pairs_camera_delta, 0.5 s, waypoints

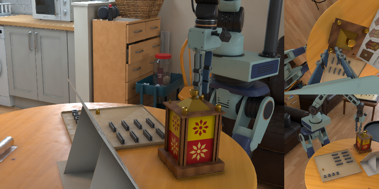R 182 -23 1148, -2 96 29, -65 20 -73, 28. Base. Camera 535, 2 -96 -29

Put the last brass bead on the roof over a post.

position x=-50 y=-35 z=+42 rotation rx=+0.0 ry=-0.4 rz=+0.1 grip=+4 | base forward=+0 left=+0 turn_left=+0.0
